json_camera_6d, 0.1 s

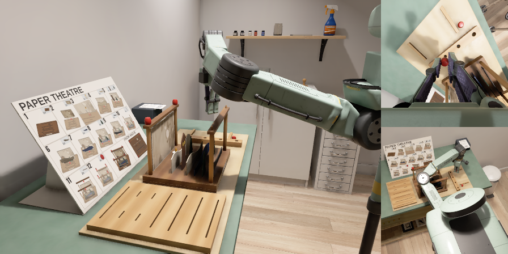R 76 -71 1082, 0 95 31, 56 26 -78, 16. Base. Camera 1229, 0 -95 -31
{"arm": {"position": [0.076, -0.071, 1.082], "rotation": [0.826, -0.174, 0.536, 0.564, 0.262, -0.783], "gripper": 0.016}, "base": [0.000, 0.000, 0.000]}

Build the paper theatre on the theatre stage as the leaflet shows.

{"arm": {"position": [0.086, -0.086, 1.029], "rotation": [0.826, -0.177, 0.535, 0.564, 0.251, -0.787], "gripper": 0.010}, "base": [0.000, 0.000, 0.000]}
